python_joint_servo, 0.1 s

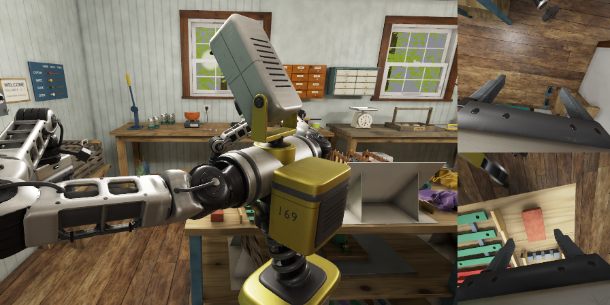R joints 112 33 -127 106 -77 63 -77, 422 -147 939, 0 0 -100, 62 78 0, 80. L joints 141 81 -123 105 -79 105 -113, 361 425 1100, 0 0 -100, -70 72 0, 110. Torso joints 436. Base. Camera -311 496 1403, 69 -67 -28, -69 -72 1
right.servo_j([1.959, 0.576, -2.208, 1.857, -1.345, 1.097, -1.352])
right.gripper.move(0.080)
left.servo_j([2.465, 1.418, -2.154, 1.826, -1.373, 1.829, -1.977])
left.gripper.move(0.110)
torso.move(0.436)
base.move(0.000, 0.000, 0.000)

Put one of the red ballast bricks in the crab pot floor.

right.servo_j([1.864, 0.573, -2.206, 1.827, -1.422, 1.059, -1.307])
left.servo_j([2.459, 1.443, -2.162, 1.834, -1.393, 1.819, -1.977])
